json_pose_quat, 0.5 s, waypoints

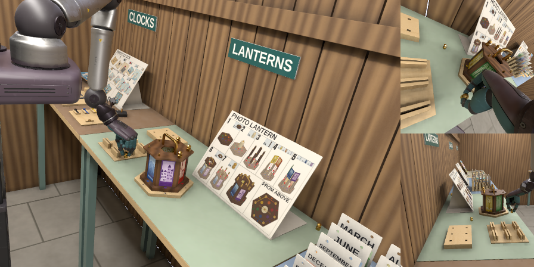R 361 139 67, 4 -3 -100, 82 -57 5, 2, tips 15 33 124, 16 56 125, 6 44 68, -9 40 60, -20 37 57. Base. Camera -32 -948 646, 51 78 -37, 86 -48 16
{"arm": {"position": [0.361, 0.139, 0.067], "rotation": [0.022, 0.887, 0.461, 0.011], "gripper": 0.002, "thumb": [0.015, 0.033, 0.124], "index": [0.016, 0.056, 0.125], "middle": [0.006, 0.044, 0.068], "ring": [-0.009, 0.040, 0.060], "little": [-0.020, 0.037, 0.057]}, "base": [0.000, 0.000, 0.000]}

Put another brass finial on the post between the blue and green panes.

{"arm": {"position": [0.386, 0.078, 0.182], "rotation": [0.021, 0.899, 0.437, 0.014], "gripper": 0.000, "thumb": [0.016, 0.046, 0.120], "index": [0.018, 0.044, 0.120], "ring": [-0.010, 0.040, 0.059], "little": [-0.019, 0.037, 0.057]}}
